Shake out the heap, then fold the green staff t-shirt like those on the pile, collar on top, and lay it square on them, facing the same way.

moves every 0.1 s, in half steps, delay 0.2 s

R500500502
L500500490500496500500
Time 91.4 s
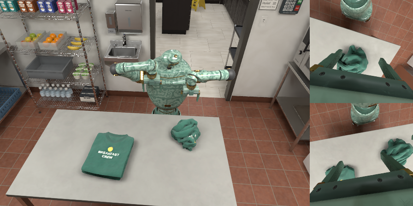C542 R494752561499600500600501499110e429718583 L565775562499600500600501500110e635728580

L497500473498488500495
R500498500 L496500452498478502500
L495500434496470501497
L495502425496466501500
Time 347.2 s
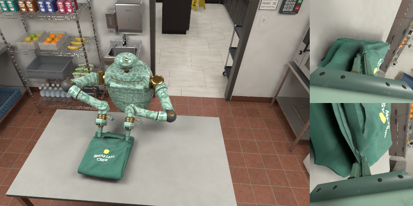C542 R399810500489569428489427432006e345737557 L450810492489568428490427432007e528785529

R500506508e511494496 L500506508
R501502504
hold
hold
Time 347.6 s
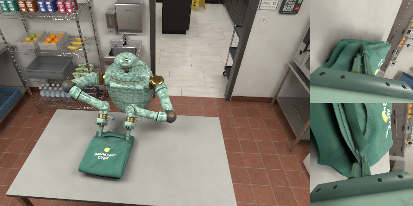C542 R400812503488567426490425434006e346737556 L451812495489567427490426434007e528787530

hold
R500496498500500500510 L500496500500500500509
R499492496500500500524 L499492496500500500523
R497488493 L498488491
R497486493 L499488494
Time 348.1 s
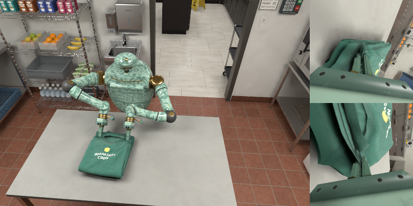C542 R400812503489567426490425434020e346736556 L450812495489567427490426434027e528786530

R502490502 L501490504
R503496517 L503494517
R506498530502500500500 L504496529502500500500
R506498538504500499500 L506498538504500499503
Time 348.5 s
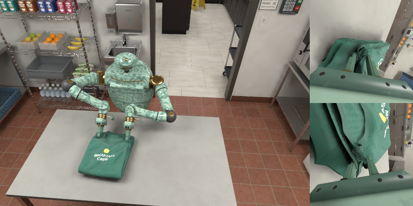C542 R399810502488567427490426434030e345736557 L450810494489567427490426434030e528785530

R507496544504500499503 L507498544504500499503
R507496546504500499503 L507496546504500499500
R509492547506500499500 L507490546506500499500
R509488547508500500500 L507488544509500498500
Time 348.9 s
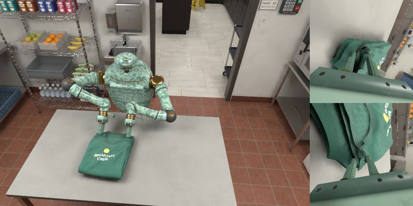C542 R401810511489569428489427432033e345733558 L452810503489569428489428432033e528785529

R506484540511500498500 L506484540511500498500
R506482532509500498500 L506482532509500498500
R503488517506500499500 L503486517506500499500
hold
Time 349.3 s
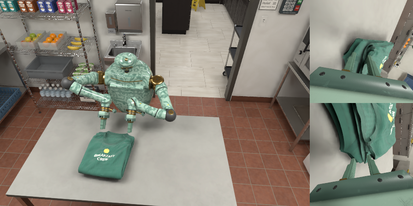C542 R402808519490573432489431428033e345731559 L453808511489573432489431428033e527781528

R500498500 L502500500
hold
R500496502 L500496502500500500503
R500484498504500499500 L498484500504500499500
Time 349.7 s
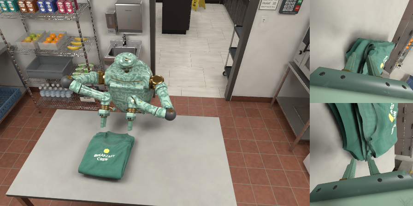C542 R402806521490574434488433426033e345730560 L453806513490575434488433426033e527778527

R499468494509500498508 L497468493509500498507
R497450487515500497500 L499450485515498497500
R496436481521500498507 L498436479519498496506
R495432474523500497500 L496432473523500497500
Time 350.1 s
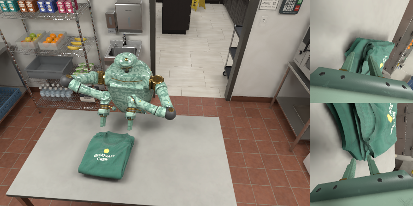C542 R402803520490577436488436424040e343729562 L453803512490577437488436424041e527774526

R496434469524500495504 L494434468525500497504e489454496
R494438462526500495500 L494440462525500497500e487464495
R493442456525498497504 L493444456523500497504e478464496
R494450450523498497500 L493448447523500497500e473466494
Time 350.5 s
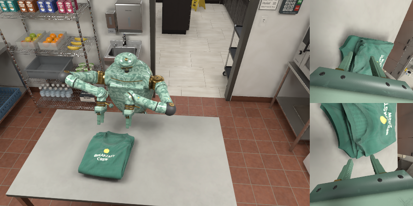C542 R401789515492586450486449415051e340724567 L452789507493586450487450415051e525762525

R493454445524500495503 L491452443523500497503e466468495
R489458443522500494500 L492460441521500496500e458472495
R490462441519500496500 L492464441519500496500
R492474451516500499500 L492474451515500497500
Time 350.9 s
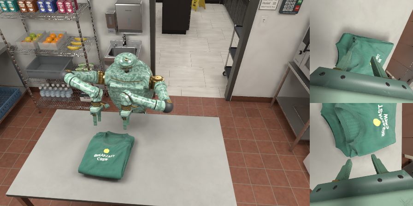C542 R400778504495594467485466407058e344722566 L451778496495594467486467407058e519755524

R494484462510500500500 L496484462511498498500e471474500
R496490479504500499500 L498490479e487480501
L499494494500500500503
hold
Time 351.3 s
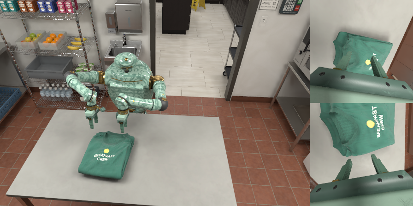C542 R398772492497598479485479403058e353721560 L449772485497598480485480403058e510748524

hold
hold
hold
hold
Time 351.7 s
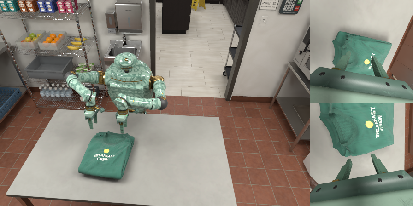C542 R398772492497598479485479403058e353721560 L449772484497598480485480403061e510748524

R501506515494500501500 L503508515494500501500
R503516527487500503497 L504518529485500503495
R504528542478500506500 L505528544479500504500
R506536550473500504500 L506534550473500504493
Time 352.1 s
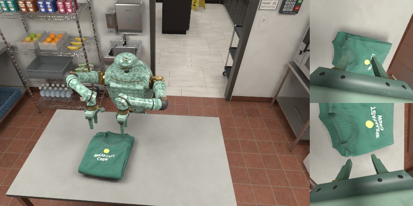C542 R398774495496597475485474405055e350721562 L449774487496597475485474404060e514750524

R504544548471500504500 L506542548471500504500
R504546542469500504495 L505546544471500504500
R503548533468500506500 L505548536471500504500e524548503
R503548525470500506497 L502550529471500504494e518552504
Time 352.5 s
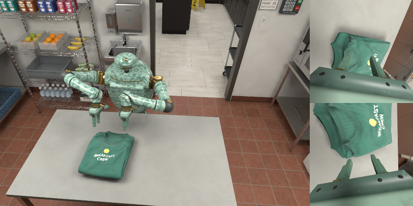C542 R399781503493590457486457411050e343722566 L450781496494590457486457411053e521755524

R501552516471502504500 L502552521470500506500
R500554512471502504496 L501554516468502506497
R498558508470500506500 L500556512469502504500
R499558504470500506500 L500556508471500504500
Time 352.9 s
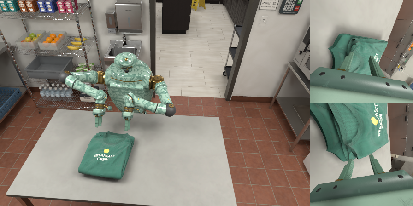C542 R399794508490576436488435425043e340726565 L451794501490576436489435425044e526769526

R502548502475500503500e531514470 L501548506477500503500
R502534500481500502500e557470479 L499534504483500503500
R500516500489500502500e551456492 L500516502489500502500
Re525478499
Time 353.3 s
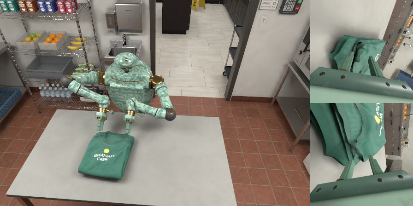C542 R399804509488563423490422438043e348726560 L451804502488563423490422438044e527780528

R498500502 L500500500
hold
hold
hold
